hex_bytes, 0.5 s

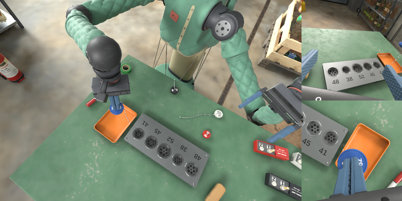R -91 514 236, 4 96 -26, -99 0 -16, 1. L 345 421 155, -81 33 -48, -53 -6 85, 110. Camera 1590, 6 89 45, 100 -7 0

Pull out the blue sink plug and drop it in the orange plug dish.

7688B97977BC7F78A3FFF800800801800800800000
